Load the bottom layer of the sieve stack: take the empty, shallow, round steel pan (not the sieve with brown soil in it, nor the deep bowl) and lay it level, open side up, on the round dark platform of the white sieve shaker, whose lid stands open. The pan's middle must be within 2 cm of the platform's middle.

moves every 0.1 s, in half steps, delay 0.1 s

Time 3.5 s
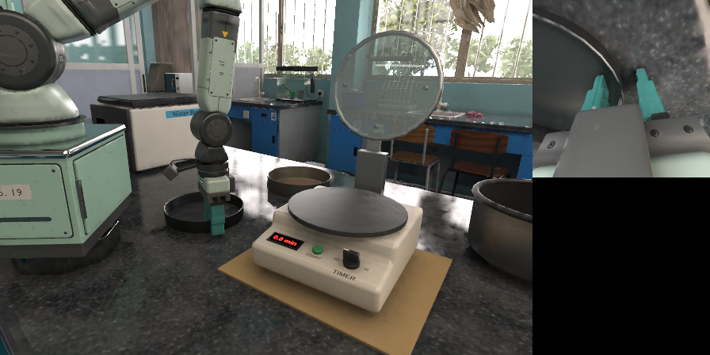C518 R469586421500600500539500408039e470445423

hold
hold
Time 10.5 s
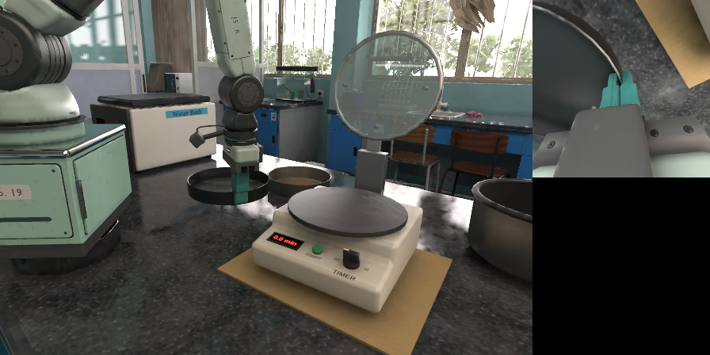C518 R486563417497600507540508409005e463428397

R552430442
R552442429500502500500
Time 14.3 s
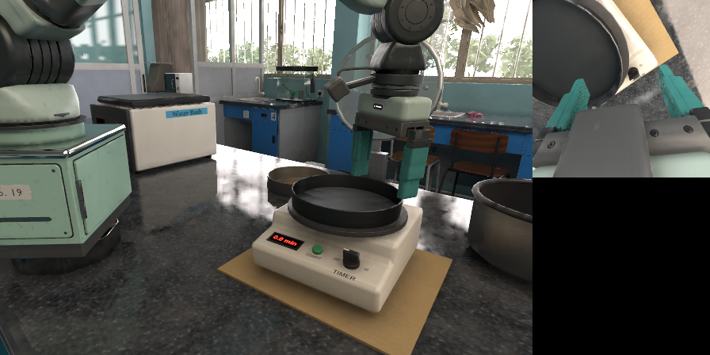C518 R542537368499600502539503408094e470443370

R491458484496500499500
R495478490
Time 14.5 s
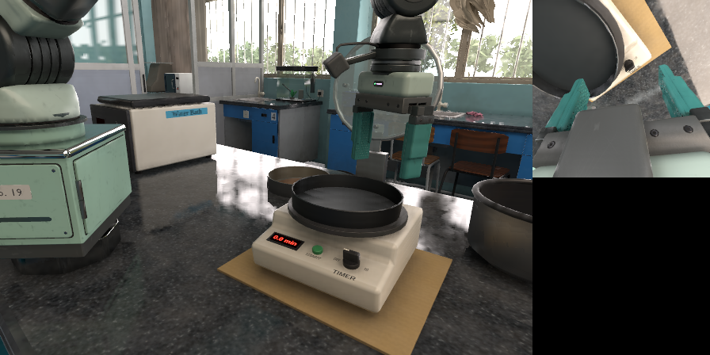C518 R541531366500600501539501408094e467438370

hold
hold
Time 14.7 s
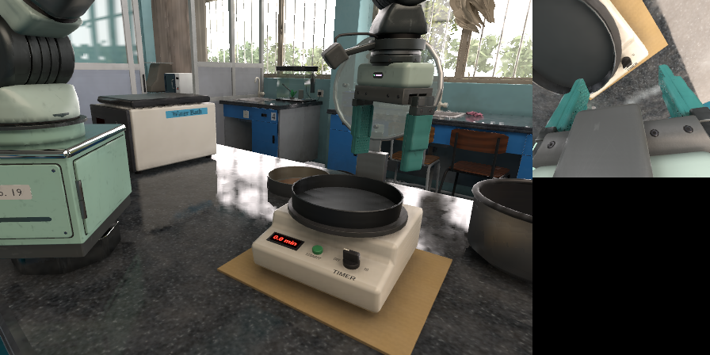C518 R540529366500600500539500408094e466437370

hold
hold
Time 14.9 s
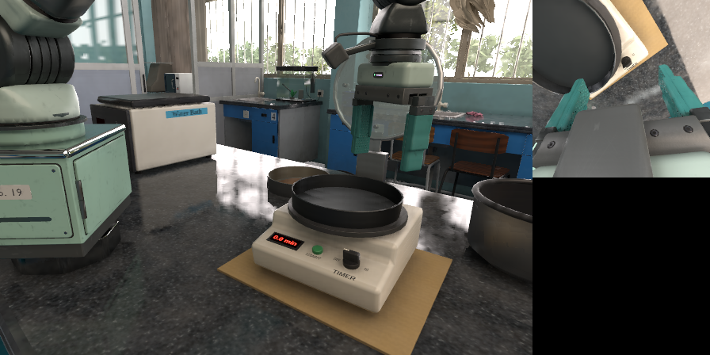C518 R540529366500600500539500408094e466437370

hold
hold
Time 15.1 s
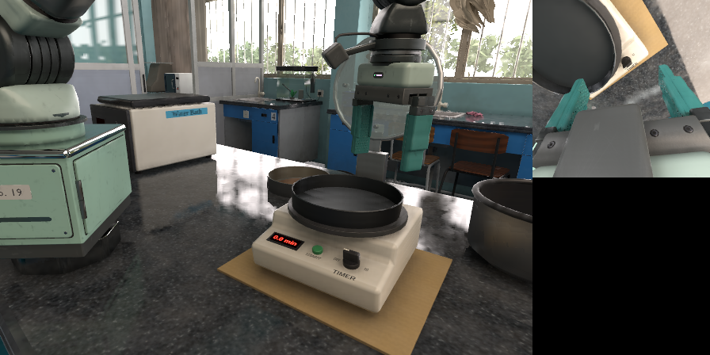C518 R540529366500600500539500408094e466437370

hold
hold
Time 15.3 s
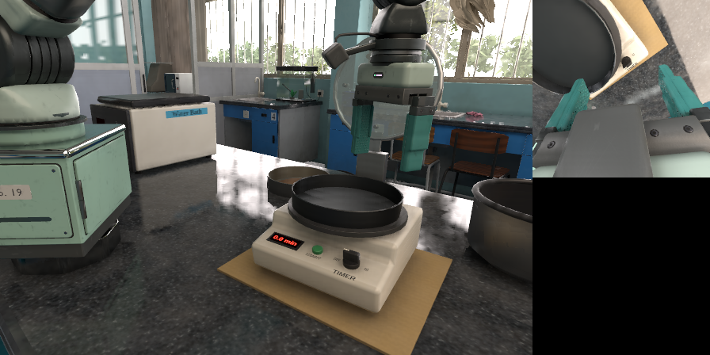C518 R540529366500600500539500408094e466437370

hold
hold
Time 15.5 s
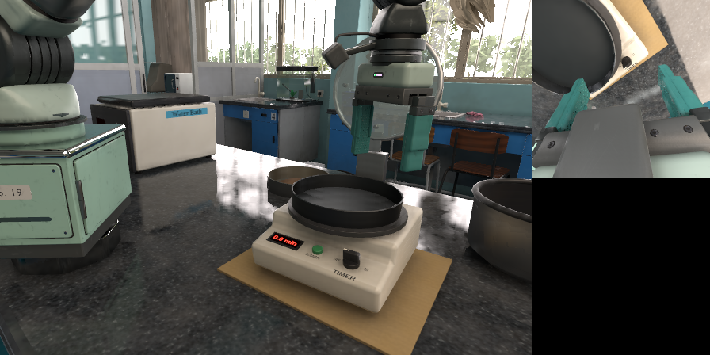C518 R540529366500600500539500408094e466437370

done
